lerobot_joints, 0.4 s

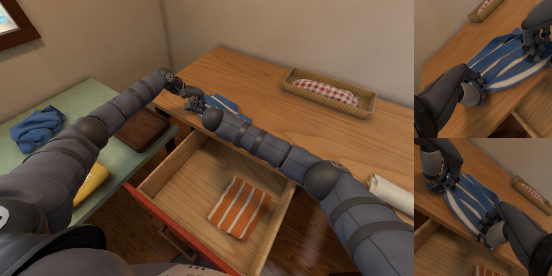R joints 59 -2 -78 73 14 -84 90, 597 93 858, 12 8 -99, 96 -28 9, 11, tips 14 24 126, 20 47 121, 4 53 123, -12 54 122, -28 55 109. L joints 57 31 -52 57 80 -55 -27, 684 211 858, -3 -12 -99, -78 62 -5, 0, tips 17 -43 122, 22 -58 126, 4 -56 124, -12 -51 121, -27 -54 109. Torso joints 704. Base. Head 15 52. Camera 118 20 1409, 60 16 -79, 26 -97 0
{"right_j1.pos": 58.7, "right_j2.pos": -1.8, "right_j3.pos": -77.6, "right_j4.pos": 72.9, "right_j5.pos": 14.3, "right_j6.pos": -84.4, "right_j7.pos": 89.9, "right_grip.pos": 12, "right_thumb_x.pos": 13.5, "right_thumb_y.pos": 23.6, "right_thumb_z.pos": 126.2, "right_index_x.pos": 20.3, "right_index_y.pos": 46.9, "right_index_z.pos": 121.2, "right_middle_x.pos": 4.0, "right_middle_y.pos": 53.1, "right_middle_z.pos": 123.1, "right_ring_x.pos": -12.4, "right_ring_y.pos": 54.0, "right_ring_z.pos": 121.5, "right_little_x.pos": -28.0, "right_little_y.pos": 55.4, "right_little_z.pos": 109.2, "left_j1.pos": 56.9, "left_j2.pos": 31.5, "left_j3.pos": -52.4, "left_j4.pos": 57.3, "left_j5.pos": 80.3, "left_j6.pos": -55.4, "left_j7.pos": -27.4, "left_grip.pos": 0, "left_thumb_x.pos": 17.3, "left_thumb_y.pos": -42.7, "left_thumb_z.pos": 122.4, "left_index_x.pos": 21.7, "left_index_y.pos": -57.9, "left_index_z.pos": 125.7, "left_middle_x.pos": 3.9, "left_middle_y.pos": -55.8, "left_middle_z.pos": 124.3, "left_ring_x.pos": -12.2, "left_ring_y.pos": -51.3, "left_ring_z.pos": 120.6, "left_little_x.pos": -27.2, "left_little_y.pos": -53.7, "left_little_z.pos": 109.5, "t1.pos": 704.0, "forward.pos": 0.0, "left.pos": 0.0, "turn_left.pos": 0.0, "pan.pos": 14.9, "tilt.pos": 52.0}

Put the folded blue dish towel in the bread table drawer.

{"right_j1.pos": 59.8, "right_j2.pos": -1.4, "right_j3.pos": -76.7, "right_j4.pos": 74.4, "right_j5.pos": 14.1, "right_j6.pos": -86.3, "right_j7.pos": 89.2, "right_grip.pos": 34, "right_thumb_x.pos": 15.5, "right_thumb_y.pos": 22.1, "right_thumb_z.pos": 124.2, "right_index_x.pos": 20.9, "right_index_y.pos": 71.4, "right_index_z.pos": 125.8, "right_middle_x.pos": 4.0, "right_middle_y.pos": 71.2, "right_middle_z.pos": 125.2, "right_ring_x.pos": -12.4, "right_ring_y.pos": 71.0, "right_ring_z.pos": 121.4, "right_little_x.pos": -28.9, "right_little_y.pos": 72.8, "right_little_z.pos": 109.2, "left_j1.pos": 56.9, "left_j2.pos": 31.2, "left_j3.pos": -52.5, "left_j4.pos": 56.5, "left_j5.pos": 80.4, "left_j6.pos": -55.4, "left_j7.pos": -27.9, "left_grip.pos": 0, "left_thumb_x.pos": 18.3, "left_thumb_y.pos": -64.4, "left_thumb_z.pos": 112.2, "left_index_x.pos": 20.2, "left_index_y.pos": -41.9, "left_index_z.pos": 119.4, "left_middle_x.pos": 4.9, "left_middle_y.pos": -51.1, "left_middle_z.pos": 121.9, "left_ring_x.pos": -12.1, "left_ring_y.pos": -50.4, "left_ring_z.pos": 120.3, "left_little_x.pos": -27.3, "left_little_y.pos": -53.6, "left_little_z.pos": 109.5, "t1.pos": 703.8, "forward.pos": 0.4, "left.pos": 0.0, "turn_left.pos": -0.1, "pan.pos": 14.9, "tilt.pos": 52.0}
